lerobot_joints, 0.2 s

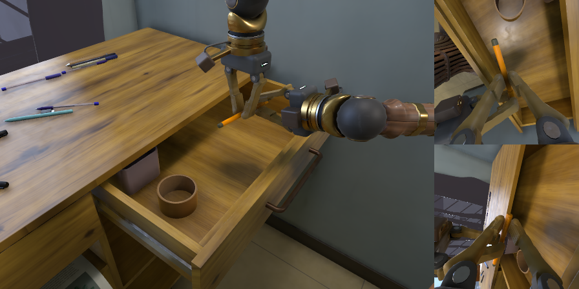R joints 67 -13 95 78 0 60 -18, 518 265 192, 79 51 -33, -27 -19 -94, 10. L joints 135 -6 -21 90 26 -55 96, 495 311 199, -7 -4 -100, 82 57 -8, 8. Torso joints 225. Camera -9 454 522, 77 -14 -62, -16 -99 3
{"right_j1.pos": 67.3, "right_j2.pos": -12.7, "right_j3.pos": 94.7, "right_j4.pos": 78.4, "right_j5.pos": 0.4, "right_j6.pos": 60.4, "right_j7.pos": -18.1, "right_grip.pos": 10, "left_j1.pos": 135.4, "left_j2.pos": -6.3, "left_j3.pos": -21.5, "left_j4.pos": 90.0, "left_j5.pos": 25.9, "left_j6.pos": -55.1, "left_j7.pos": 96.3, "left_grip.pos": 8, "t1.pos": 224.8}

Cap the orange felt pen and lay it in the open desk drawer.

{"right_j1.pos": 67.2, "right_j2.pos": -13.6, "right_j3.pos": 94.5, "right_j4.pos": 78.1, "right_j5.pos": 0.3, "right_j6.pos": 60.1, "right_j7.pos": -18.0, "right_grip.pos": 0, "left_j1.pos": 135.5, "left_j2.pos": -6.3, "left_j3.pos": -21.1, "left_j4.pos": 89.8, "left_j5.pos": 26.3, "left_j6.pos": -55.1, "left_j7.pos": 96.3, "left_grip.pos": 0, "t1.pos": 224.8}
